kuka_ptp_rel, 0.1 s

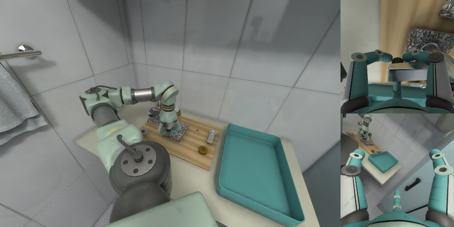R joints 18 52 44 125 -76 98 -139, 301 -285 405, 34 94 -7, 94 -33 7, 142, tips 0 -82 147, 71 41 147, -71 41 147. L joints 94 115 -94 121 -128 110 54, 188 569 99, 0 0 -100, 10 99 0, 25, tips 0 21 132, 17 -10 131, -18 -11 131. Torso joints 414. Base. Head 72 35. Camera 42 92 576, 25 77 -58, 95 -31 1

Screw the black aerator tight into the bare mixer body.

; hold
